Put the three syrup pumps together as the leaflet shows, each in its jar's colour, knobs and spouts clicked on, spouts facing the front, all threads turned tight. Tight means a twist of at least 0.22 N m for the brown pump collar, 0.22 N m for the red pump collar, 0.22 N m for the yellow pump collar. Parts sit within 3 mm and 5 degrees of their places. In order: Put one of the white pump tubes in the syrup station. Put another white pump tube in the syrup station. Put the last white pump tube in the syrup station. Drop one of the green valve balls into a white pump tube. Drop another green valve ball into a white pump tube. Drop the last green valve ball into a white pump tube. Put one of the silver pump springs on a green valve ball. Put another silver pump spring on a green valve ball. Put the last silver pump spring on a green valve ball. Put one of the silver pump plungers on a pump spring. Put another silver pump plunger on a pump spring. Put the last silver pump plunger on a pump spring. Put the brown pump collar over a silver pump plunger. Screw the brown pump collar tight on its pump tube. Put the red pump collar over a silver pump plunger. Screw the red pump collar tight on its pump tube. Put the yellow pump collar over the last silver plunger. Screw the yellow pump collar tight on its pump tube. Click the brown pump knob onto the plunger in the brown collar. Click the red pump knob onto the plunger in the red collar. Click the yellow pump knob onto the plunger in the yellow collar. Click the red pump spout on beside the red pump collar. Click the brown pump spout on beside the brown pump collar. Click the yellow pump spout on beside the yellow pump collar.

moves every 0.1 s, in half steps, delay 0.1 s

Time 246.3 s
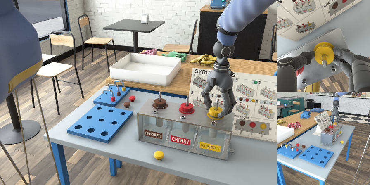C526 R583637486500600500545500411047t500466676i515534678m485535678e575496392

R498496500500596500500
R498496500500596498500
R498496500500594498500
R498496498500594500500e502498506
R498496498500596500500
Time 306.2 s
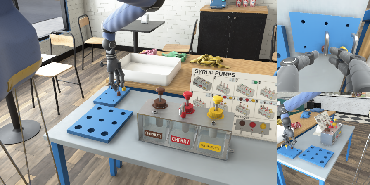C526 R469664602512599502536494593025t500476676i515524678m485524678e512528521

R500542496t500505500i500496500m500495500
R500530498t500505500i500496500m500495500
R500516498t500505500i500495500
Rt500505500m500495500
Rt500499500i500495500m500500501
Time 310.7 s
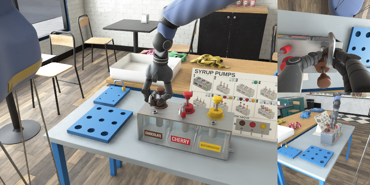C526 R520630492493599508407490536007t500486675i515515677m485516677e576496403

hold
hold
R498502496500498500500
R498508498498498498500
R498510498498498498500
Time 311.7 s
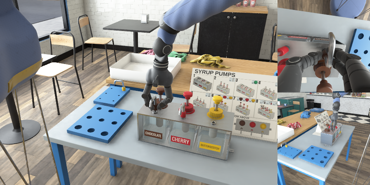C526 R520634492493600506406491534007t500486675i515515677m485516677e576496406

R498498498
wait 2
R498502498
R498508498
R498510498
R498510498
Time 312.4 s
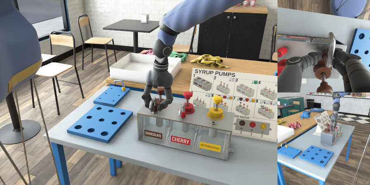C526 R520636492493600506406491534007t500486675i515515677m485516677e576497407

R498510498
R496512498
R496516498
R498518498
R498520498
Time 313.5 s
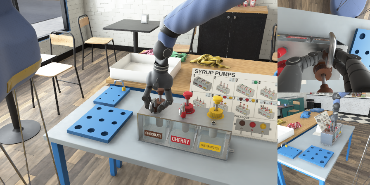C526 R520637492493600506406491534007t500487675i515515677m485517677e576497407

hold
R496494498t500515493i500488495m500487495
Rt500501500i500499500m500499500
R498494498t500499500i500501500m500501500
R498494498t500498500i500503500m500502500
Rt500497499i500503499m500503499
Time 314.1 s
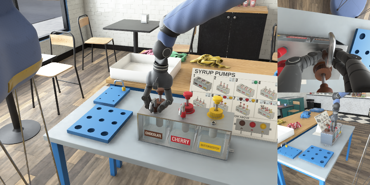C526 R520637492493600506406491534011t500484676i515516678m485519678e576497407

R498492498t500491500i500509500m500508500
R498474498t500485501i500515500m500514500
R498452498t500488501
R498428500i500506500m500504500
R496414500
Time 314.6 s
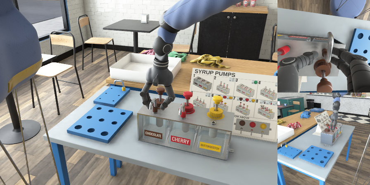C526 R520630491493600507406491534039t500470676i515531678m485532678e576495403

R493420509498508500500t500499500
R488436523498516500500
R478456554500522498500e502490554
R470472579500528498500e501492588
R465484593498532498500e498494608
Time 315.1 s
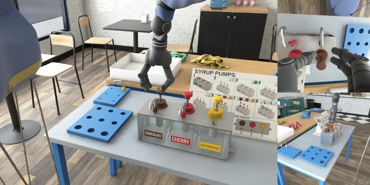C526 R517613500494600508412491546040t500468676i515531678m485531678e576492412

R462496597498532498500e493498617
R460504599500534496500
R462508599502534496500
R462510597502534498500
R461512595502532498500e470508609
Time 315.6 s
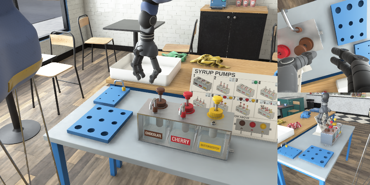C526 R508614527498600508430493571040t500468676i515531678m485531678e572493445

R462516597502532498500e466508607
R462516599502534498500e462512603
R462520597502534498500
R464520597502534496500
R463520595502534496500
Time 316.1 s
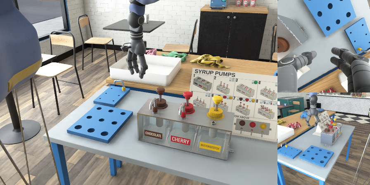C526 R498619554502600507456494590040t500468676i515531678m485531678e560496474

R461520595502532498500e445522591
R463522595502532498500e443520587
R464524597502534498500e437522587
R463528595502534496500
R463528595504532496500
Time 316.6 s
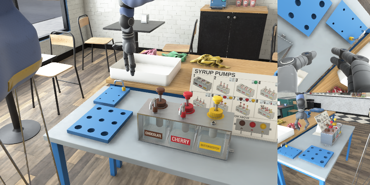C526 R489626581506600505486495599040t500468676i515531678m485531678e543502499

R463530593504532496500
R465532593502534498500
R467540591502534498500e411538573
R467544589504534496500
R468552579504532496500
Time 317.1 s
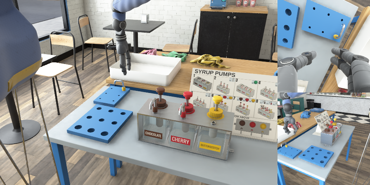C526 R481637606510600503518496598040t500468676i515531678m485531678e520511520

R475558564502528498500
R485552539502520498500
R495540516504514498500
R500522502
hold
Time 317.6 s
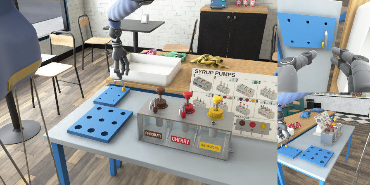C526 R476650619512599501538495593040t500468676i515531678m485531678e506521527

hold
hold
R496516498t500503500i500497500m500497500
R494536498t500504500i500496500m500496500
R494550498t500504500e471530508
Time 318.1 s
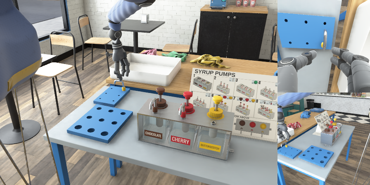C526 R476653619512599502537494593037t500470676i515530677m485530678e505524527

R496554498t500504500i500496500m500496500
R500552498t500504501i500496501m500496501
R500550496t500504501m500496501
R500544496t500505500i500496500m500496500
R502532498502498498500t500506500i500495500m500494500
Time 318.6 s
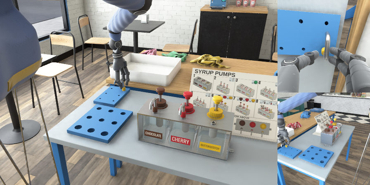C526 R476668619512599501537494593025t500476677i515524678m485524678e499532527

R500516498t500506500i500495500m500494500
Rt500505500i500495500m500495500
R498500498500500500500t500505500i500495500m500494500
Rt500501500i500495500m500499500
Rt500501499i500499499m500498499
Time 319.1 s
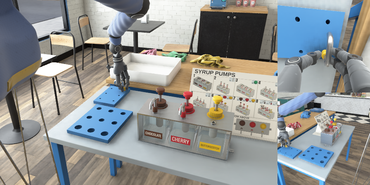C526 R476671619512599501537494593012t500483677i515518679m485518679e498533527

Rt500513494i500491496m500489495
Rt500525488i500482492m500480492
Rt500532482i500476489m500474488
Rt500530483
hold
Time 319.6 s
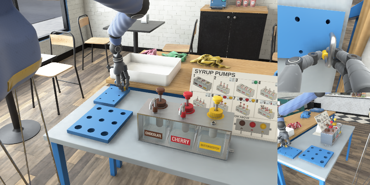C526 R476671619512599501537494593007t500486675i515515677m485516678e498534527

R498492498t500529484
R498474498
R500452496500498500500e516476499
R509432481500490500500e542456493
R519422464500482500500e566448477
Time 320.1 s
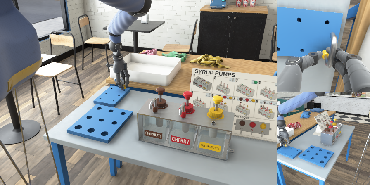C526 R477665618512599502535494593007t500486675i515515677m485516678e504528526

R532418447500478502500e585448461
R545422432498476502500e592448451
R552432422498476502500e594452440
R552438420498474502500e591456433
R554444418498474502500e585456431
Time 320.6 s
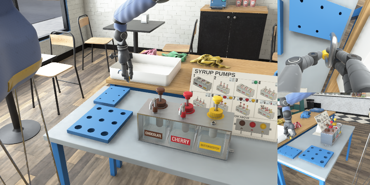C526 R488646602511599506514493599007t500486675i515515677m485516678e530513511

R555450413498476502500
R557452411498476502500
R559454409498474500500
R559456411498474500500e568466414
R559458411498476502500e563466411
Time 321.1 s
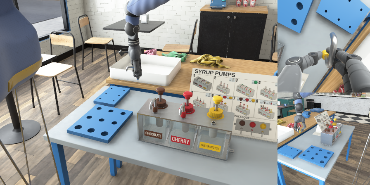C526 R503633579509599508490493599007t500486675i515515677m485516678e552502488

R557460411498476502500
R557462409498474502500
R559462409498474502500
R559462409498476500500
R559464409500476500500e540476393
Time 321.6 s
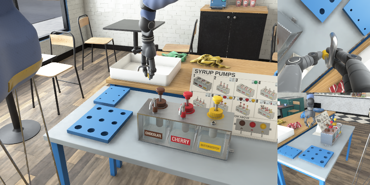C526 R519623555505599510468493594007t500486675i515515677m485516678e567495459

R557466411500476502500
R559466411498476502500
R559468407498476500500
R559468409500476500500
R559470409500476502500
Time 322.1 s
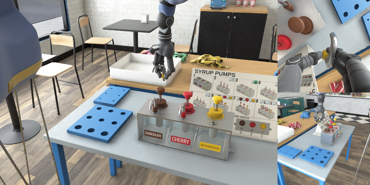C526 R536615530502599511447492584007t500486675i515515677m485516678e575491426

R559474407498474502500
R559476407498474500500t500528485i500477489m500474488
R561480409500476500500
R561482407500476502500
R561488405498476500500
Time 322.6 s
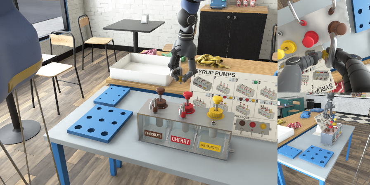C526 R553609505499599511429491570007t500486675i515515677m485516678e575490392

R559492407498476500500
R559502409500476500500
R559514407500476500500e477506412
R557530409500476500500e476510424
R552546420500474500500
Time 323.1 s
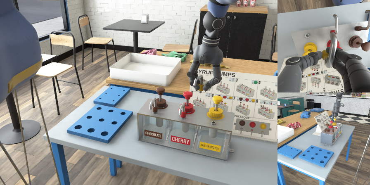C526 R569611480495599510415491551007t500486675i515515677m485516678e570492367

R539566439500476500500
R527580458500478500500
R512568477500484500500
R503548490500490500500
R498522496
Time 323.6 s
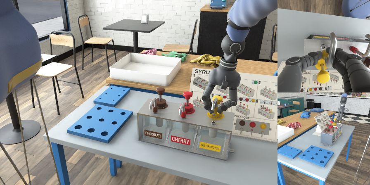C526 R578629468492599509407490534007t500486675i515515677m485516678e569491366

R496504498500498498500
hold
hold
R498504498500498500500
R498512500498494500500
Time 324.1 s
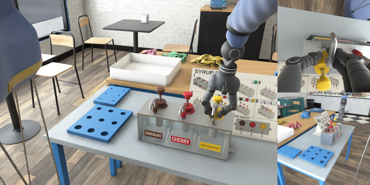C526 R578631468493599509406490532007t500486675i515515677m485516678e570491367

R498514500
R498512500
hold
R498498498
hold
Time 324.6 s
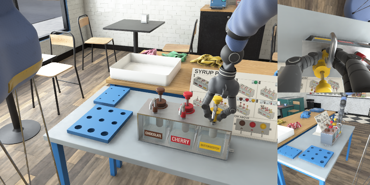C526 R578635468492599508405490530007t500486675i515515677m485516678e571492370

hold
R498502500
R498506500
R498508498
R498510498
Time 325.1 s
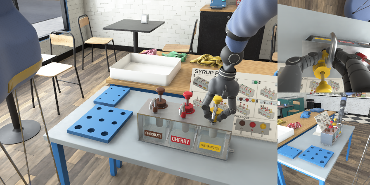C526 R578636468492599508405490530007t500486675i515515677m485516678e571492371

R498510498
R498512498
R498516498
R498520498t500529484i500477490m500475489
R498520498
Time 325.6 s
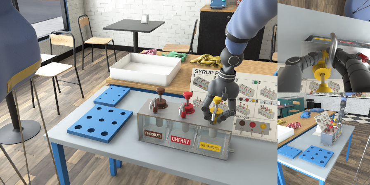C526 R578637468492599508405490530007t500486675i515515677m485516677e571492372

R498518498
hold
hold
R498506498
R498494498
R498494498
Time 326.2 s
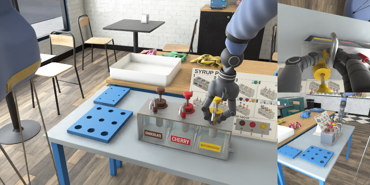C526 R578637468492599508405490530007t500487675i515516677m485516678e571492371

R496494498
hold
hold
R498494500t500515493i500488495m500487495
R498492500t500501500i500500501m500499500
Rt500499500i500501500m500501500
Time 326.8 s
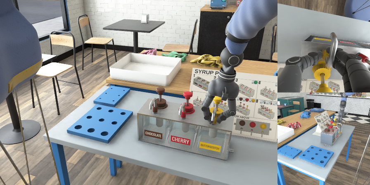C526 R578637468492599508405490530008t500486675i515516677m485517678e571492371

Rt500498500i500502500m500502500
Rt500497499i500503499m500503499
R498492498t500491500i500508500m500507500
R498474498t500482501i500518500m500517500
R496450498t500476502i500527500m500523500e492504481
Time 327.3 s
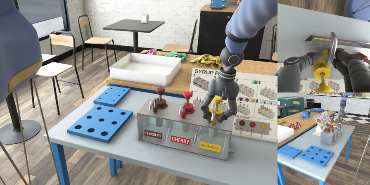C526 R578636468493599508405491530022t500478675i515523678m485523678e571491370

R496424498t500478501i500521500m500520500e489504467
R498404498i500511500e489502467
R498398498i500503500m500505500e490498469
R496402500e492502479
R496424500
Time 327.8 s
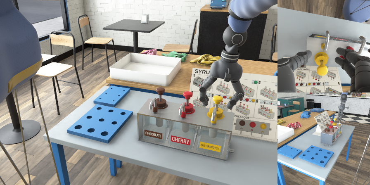C526 R578614468493599508405491530069t500454677i515546678m485545678e567492360

R498446500
R498472500
hold
hold
hold
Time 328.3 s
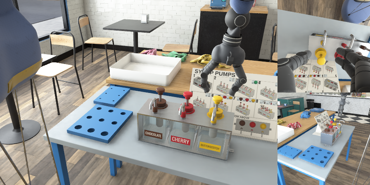C526 R578605468492599508405490530070t500453677i515546678m485546678e567492359

hold
hold
R496496498
hold
hold
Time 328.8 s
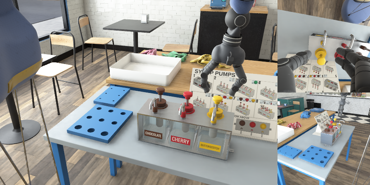C526 R578604468492599508405490530070t500453677i515546678m485546678e567492359

hold
hold
hold
hold
hold
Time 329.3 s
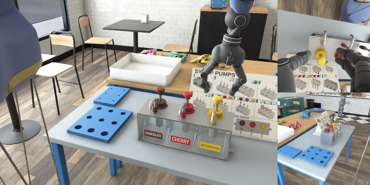C526 R578605468492599508405490530070t500453677i515546678m485546678e567492359

done
